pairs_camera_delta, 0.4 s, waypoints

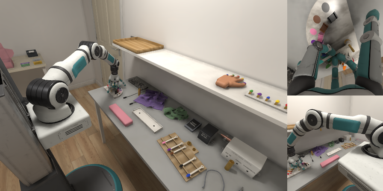R -284 -77 1337, -10 83 54, -75 -43 51, 8, tips 0 -11 133, 104 -34 137, 7 10 133, -7 10 133, -103 -34 136. Base. Camera 745, 4 -82 -57

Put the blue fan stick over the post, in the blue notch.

position x=+0 y=+0 z=+0 grip=+7 thumb thumb_x=+0 thumb_y=-4 thumb_z=-1 index index_x=+7 index_y=-2 index_z=-6 middle middle_x=+2 middle_y=+3 middle_z=-1 ring ring_x=-2 ring_y=+3 ring_z=+0 little little_x=-6 little_y=-2 little_z=-5 | base forward=+0 left=+0 turn_left=+0.0
